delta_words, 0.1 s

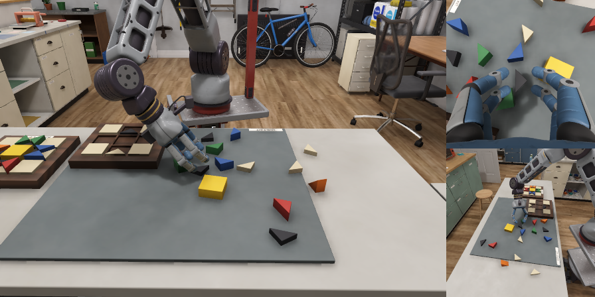R -67 381 616, 56 81 16, 28 0 -96, 38, tips 18 -27 146, 18 27 146, -18 27 146, -18 -27 146. Camera 443, 0 50 86, 100 0 0

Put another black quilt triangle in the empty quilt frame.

R right 2 down 4 tipaway 0 open 1t500500500i500500500m500500500r500500500
